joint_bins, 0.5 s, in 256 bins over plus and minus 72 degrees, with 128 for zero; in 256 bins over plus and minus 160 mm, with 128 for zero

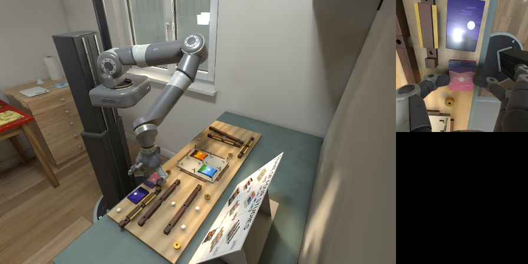R joints -5 75 -50 132 91 59 58, 295 -256 30, 0 0 -100, -94 35 0, 46, tips 0 -37 159, 30 117 163, 0 33 160, -30 118 163. Torso joints 884. Base. Camera 622 -885 729, -15 83 -54, 98 19 1

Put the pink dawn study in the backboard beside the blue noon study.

126 120 122 132 119 128 131 53 128 128 128 128 135 122 128 128 128 128 132 124 128 128 128 128
